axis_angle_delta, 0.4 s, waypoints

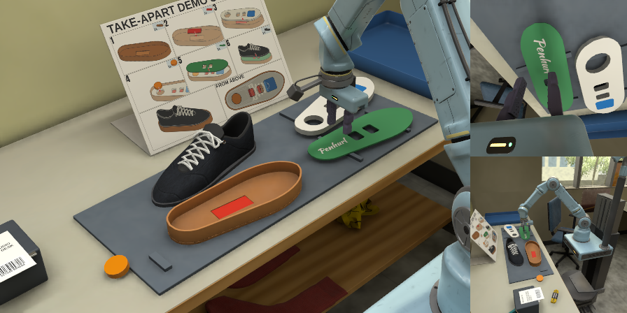R 546 -177 80, 1 2 -100, 100 -9 1, 37. Base. Camera -282 729 812, 66 -51 -56, -64 -77 -6

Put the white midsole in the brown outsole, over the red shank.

position: 0.0 0.1 0.0; rotation: -1.00 -0.03 -0.01 0.1
base: 0.0 -3.3 0.0
